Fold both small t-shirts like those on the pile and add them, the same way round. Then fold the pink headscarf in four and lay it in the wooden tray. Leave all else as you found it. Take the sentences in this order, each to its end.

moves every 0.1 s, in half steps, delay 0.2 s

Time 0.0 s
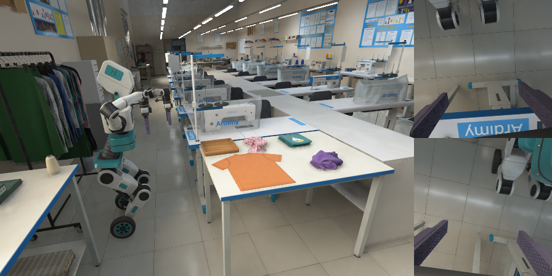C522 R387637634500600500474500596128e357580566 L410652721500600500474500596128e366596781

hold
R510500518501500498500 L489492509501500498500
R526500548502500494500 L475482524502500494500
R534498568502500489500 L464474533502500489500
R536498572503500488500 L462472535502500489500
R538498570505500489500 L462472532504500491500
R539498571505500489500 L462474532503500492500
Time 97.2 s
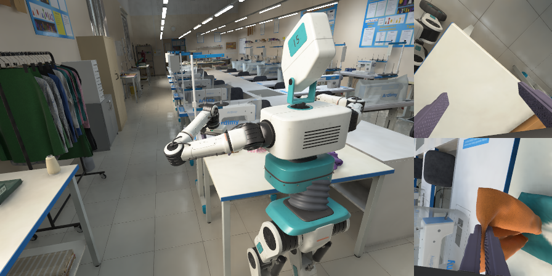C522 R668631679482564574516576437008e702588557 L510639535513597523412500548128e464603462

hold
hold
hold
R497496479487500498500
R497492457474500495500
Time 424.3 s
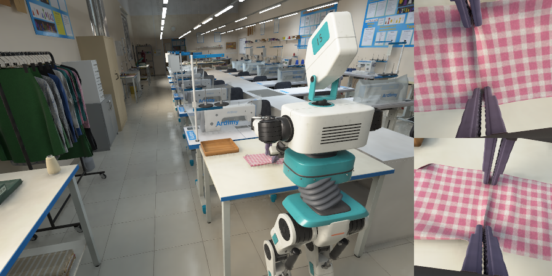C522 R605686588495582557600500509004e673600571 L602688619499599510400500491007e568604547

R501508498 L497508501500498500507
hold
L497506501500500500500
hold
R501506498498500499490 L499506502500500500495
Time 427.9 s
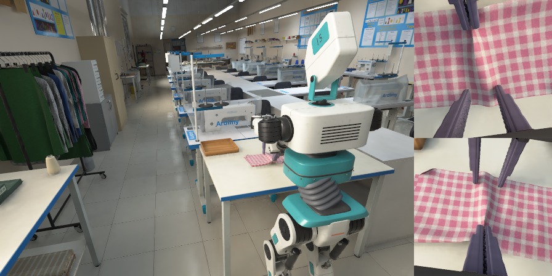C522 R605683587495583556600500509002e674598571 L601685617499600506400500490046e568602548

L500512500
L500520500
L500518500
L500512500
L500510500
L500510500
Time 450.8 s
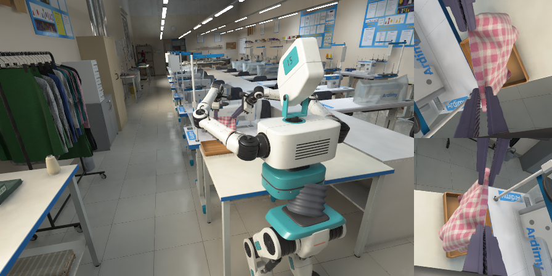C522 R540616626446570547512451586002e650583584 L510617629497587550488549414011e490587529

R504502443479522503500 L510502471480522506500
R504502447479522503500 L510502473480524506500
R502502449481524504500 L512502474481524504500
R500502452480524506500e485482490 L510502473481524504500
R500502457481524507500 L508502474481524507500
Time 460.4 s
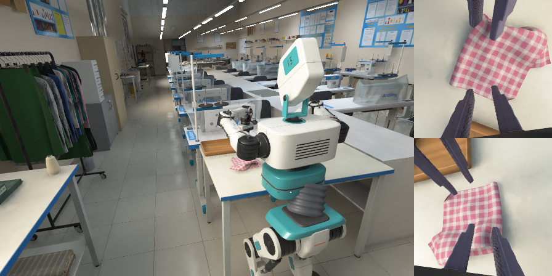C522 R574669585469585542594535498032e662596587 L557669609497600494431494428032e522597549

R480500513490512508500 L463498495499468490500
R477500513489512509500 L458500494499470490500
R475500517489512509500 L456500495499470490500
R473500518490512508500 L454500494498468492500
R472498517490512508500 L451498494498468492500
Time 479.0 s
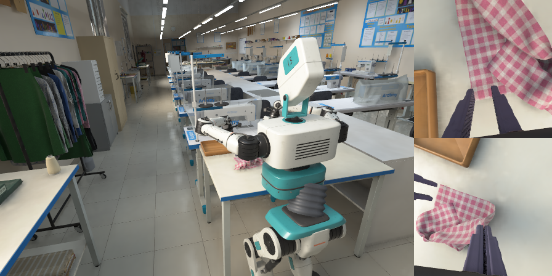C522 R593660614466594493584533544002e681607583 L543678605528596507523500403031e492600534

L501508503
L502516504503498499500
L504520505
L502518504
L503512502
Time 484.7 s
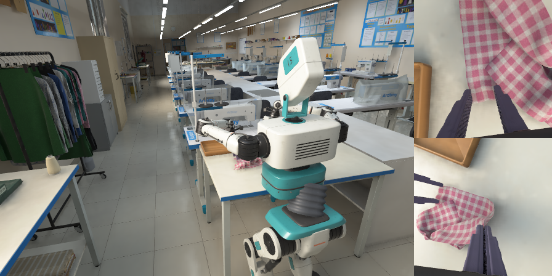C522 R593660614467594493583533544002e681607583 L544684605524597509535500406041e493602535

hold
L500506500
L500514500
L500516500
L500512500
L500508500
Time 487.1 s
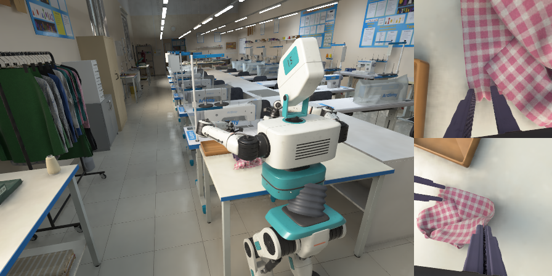C522 R593660614467594493583533544002e681607583 L544687605524597509537500407028e493603535

hold
hold
L498510499
L498510499499500502496
L498508499
hold
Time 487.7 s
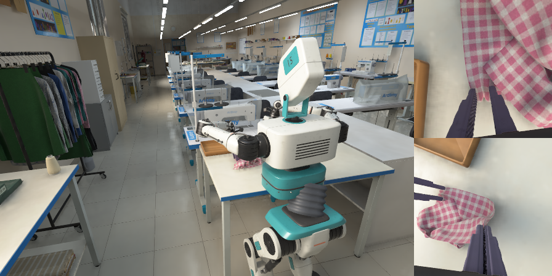C522 R593660614467594493583533544002e681607583 L544687605523597510537500407023e493603535

hold
L498508499498500499496
hold
hold
L499510497
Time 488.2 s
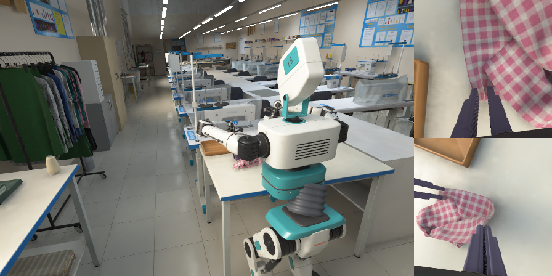C522 R593660614467594493583533544002e681607583 L544687605523597509537500407016e493603535

L499508497500500500495
hold
hold
L498510499
L498510499499500502497
hold
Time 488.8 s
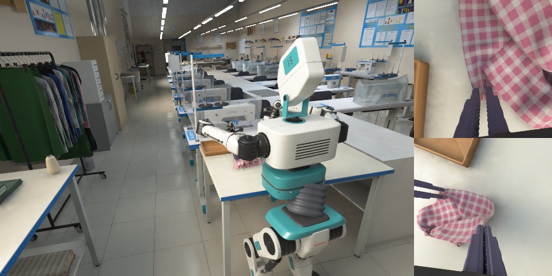C522 R593660614467594493583533544002e681607583 L544687605523597510537500407011e493603535

hold
hold
L498508499500500500497
hold
L500500500500500500504
hold
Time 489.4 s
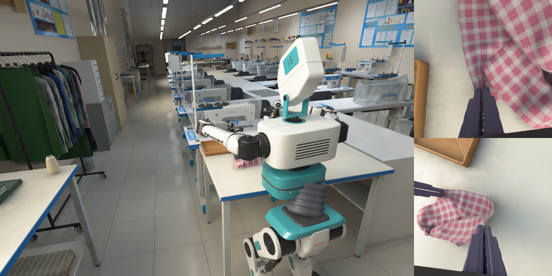C522 R593660614467594493583533544002e681607583 L544687605523597510537500407003e493603535

hold
hold
L500502500
L500502500500500500495
hold
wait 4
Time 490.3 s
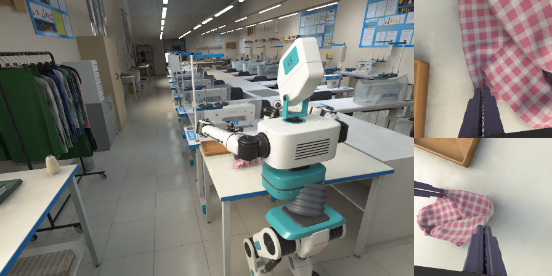C522 R593660614467594493583533544002e681607583 L544687605523597510537501407003e493603535

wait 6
R503496499510490499500 L497488498500504500500
R506492499520482499500 L493472496503508499500
R507488497524480497500 L492462497503508499500
R506488499524478497500 L491462496501508498500
R504486501523478498500 L489462495501508498500
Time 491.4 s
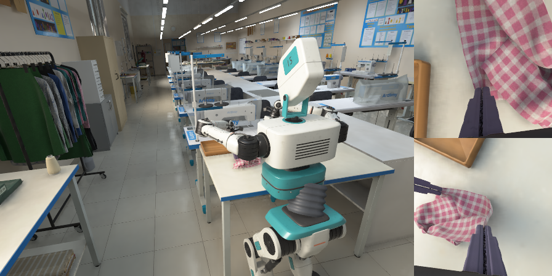C522 R593659614467594498580529552002e682606583 L543684605523597510534501406002e492602534

R506482502523478498500 L489462495503508499500
R506478502524480497500 L489460495503508499500
R506476502524480497500 L489458495503508499500
R506476502523478498500 L489458495501510498500
R505474503523478498500 L488458497503510499500
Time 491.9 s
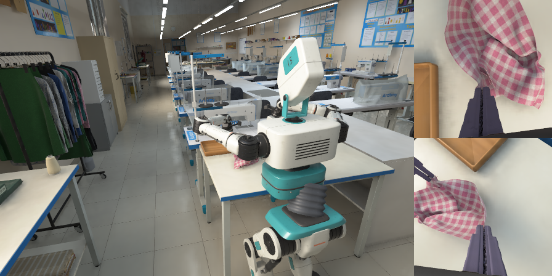C522 R595655614468594512569514571002e686604581 L541675604525596510528503404002e489597531

R507472504520478499500 L487456498
R505472503516474501500 L485454497504504501500
R507468504513472502500 L484450499506502502500
R508462503511470502500 L484450499506502502500
R506456502509470504500 L482448498506500502500
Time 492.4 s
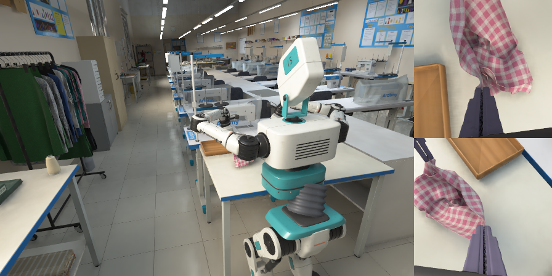C522 R596648615466591525553497585002e691602579 L537663603526596511521505402002e486593527

R507456504509470504500 L481446497508500503500e488472478
R507452504509470504500 L479444498508500503500e491468477
R508450506511470502500 L481444500507500500500
R507450504511470502500 L482446498507500500500
R505450503509470501500 L481446500508500503500
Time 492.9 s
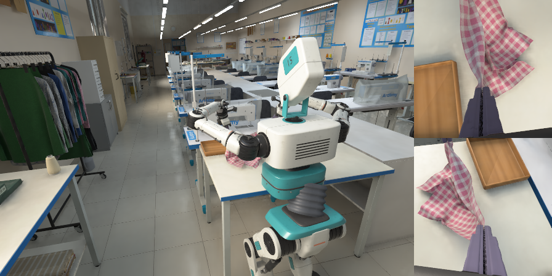C522 R598636616456587523527489596002e696600576 L532648602524595518521513403002e483586522

R505454503509474501500 L484446499508500503500
R502454504508476503500 L484446499506500502500
R502452504508480503500 L484446499506500502500
R504452505509482501500 L483446501508500503500
R504452505510484499500e492478502 L483448501508500503500
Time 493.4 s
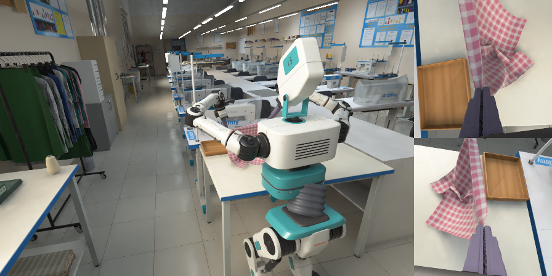C522 R600621617448584517499480598002e696598576 L527631602523594525520521404002e481581517

R504452505508486498500e493476500 L483448501508500503500
R506454506507486500500 L484452502508500503500
R506456506507488500500 L486454503505498503500
R507458507507494497500 L486458503504498505500
R507460507507500497500 L489460502504498505500
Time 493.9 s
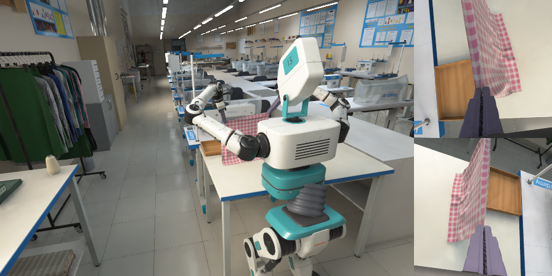C522 R599608618443581514483472594002e693593577 L525616602523592533519529406002e481576514

R507462507 L489462502502498504500
R509462508504504498500 L491464503503498502500
R509464508506504499500 L491466503503498502500
R507466507 L489470502502498504500
R508480506 L490482501
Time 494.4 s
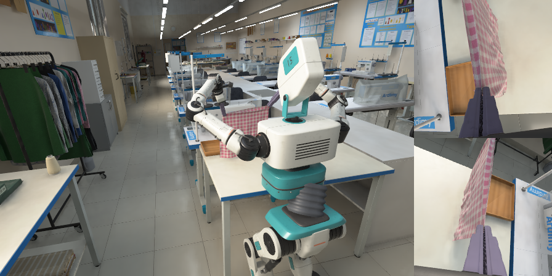C522 R599597619442580515480468592002e689588577 L524605603522591536519532407002e483572514

R508494506
hold
hold
hold
hold
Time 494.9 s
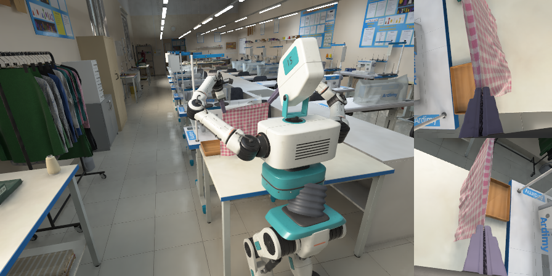C522 R599592619442580517480466592002e688586578 L524600603522590538519534408002e484571514

hold
hold
R502500504 L499504502e504492498
R496500502 L505504503
R497502501 L503502502
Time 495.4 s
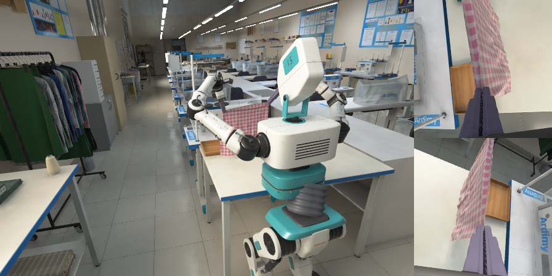C522 R599592619442580517480466592002e688586578 L524600603522590538519534408002e484571514

R500502500501502498500
hold
hold
hold
hold
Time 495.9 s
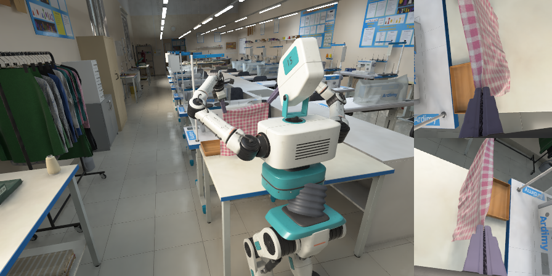C522 R598592619443580518481466592002e687585578 L525600604520590537519534408002e485569515

hold
hold
hold
hold
hold
L500500500
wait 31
R499514504 L501518503502500501500
R498528506 L498534506
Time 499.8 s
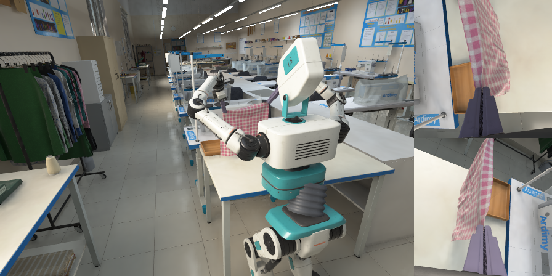C522 R598592619443580518481466592002e687585578 L525600604520590537519534408002e485569515

R497534505 L498540506
R498532503 L501538503
R500532500 L500536500
R499532497 L501536498
R502532489 L502534489
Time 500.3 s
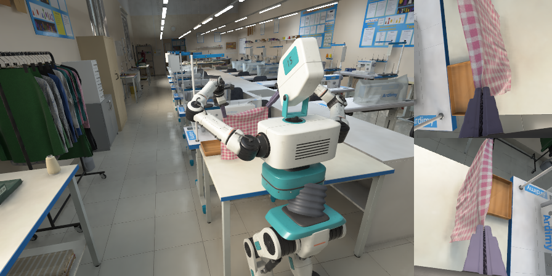C522 R598600620443580518481466592002e689589578 L525609605520590538519534408002e483573514

R504530479 L504532479
R508530467497498501500 L508528467498500499500
R508530459 L508528459
R509532458496500499500 L509532458496500499500
R509534461494500498500 L508534459494500498500
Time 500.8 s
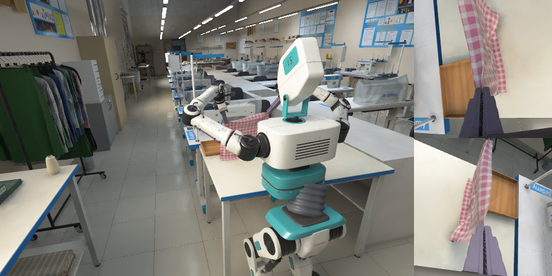C522 R599608615443580517481466592002e694594576 L526618599520590538519534408002e478577511

R508536462494500498500 L506536461492500497500e487506480
R508538459492500497500 L509540461491500499500
R510540459492498497500 L509540461493500500500
R509542461491498499500e527510482 L508540459491502499500
R508540459491500499500 L508540459492502497500
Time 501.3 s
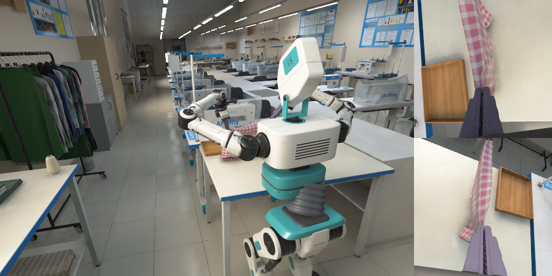C522 R601618603444582513481472594002e701598573 L528628588521592533520529406002e474580505

R508538459492500497500 L508540459492500497500
R509540461492500497500 L508540459491500499500
R508538462491500499500 L508538462491500499500
R508536462489498498500 L508536462489500498500
R508536462489498498500 L506536461489500498500
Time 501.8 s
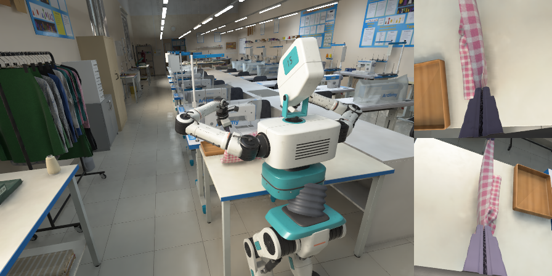C522 R603630592445583507481479596002e707601568 L531640577523594526520521404002e471584500

R507536464489500498500 L507536464488500497500
R507534464488500497500 L509534465487500498500
R509534465488500497500 L507534464487500498500
R508534467488500497500 L506532466489500498500
R506532466487500498500 L506532466488500497500
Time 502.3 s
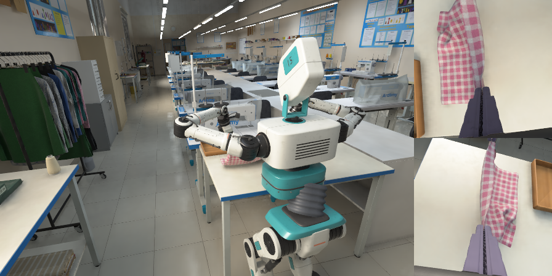C522 R605638583447585499480488597002e710604565 L533648568524596517521512403002e469588498

R508530467487500498500 L506532466488500497500
R508530467488498497500 L506532468488500497500e498504496
R506528468489498498500 L507528471489502498500
R505518482494500498500 L505516482493502500500
L500506493497500501500
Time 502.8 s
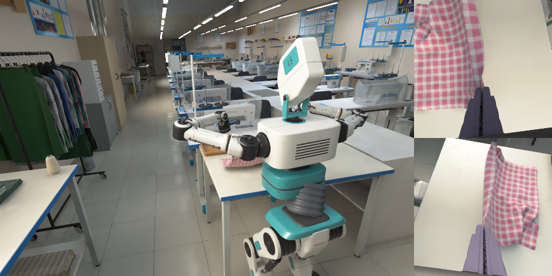C522 R607648573449585488479501598002e713607562 L535658558527596505521499402002e468591497

R500500500
hold
hold
hold
hold
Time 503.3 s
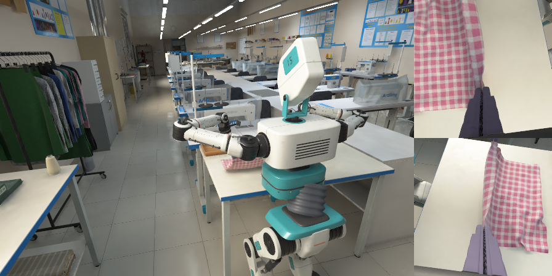C522 R608650571449585487480503598002e713608562 L535660556527596503520497402002e468591497

hold
R497502519 L497502515
R492506538 L495504530
R490510544 L493506536
R490512544 L493506536
R490512544499502497500 L493508536
R492514545499504497500e481496518 L492510538
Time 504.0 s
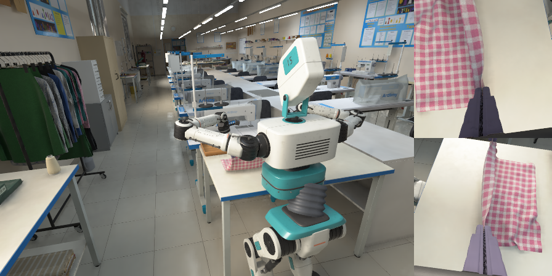C522 R606651578449585487479503598002e711608564 L534660561527596503520497402002e469591500

R491518547501510496500e482494517 L492512538500500500500
R491518547502514494500e475502520 L492514538498500499500
R491522547500516493500e475504520 L491516539
R491526547498516492500 L492518541
R492526545501516491500 L493520536500500500500
